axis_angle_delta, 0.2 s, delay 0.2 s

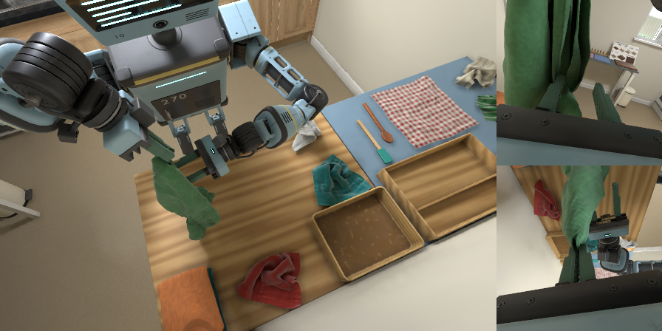R 524 -77 1317, 14 34 -93, -99 -3 -16, 4. L 479 -92 1149, 11 -99 -9, -99 -11 2, 45. Base. Camera 814 3 1704, -45 13 -88, 37 93 -5

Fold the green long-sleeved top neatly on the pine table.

right position: 0.0 0.0 0.0; gripper: 0.4
left position: 0.0 -0.2 0.0
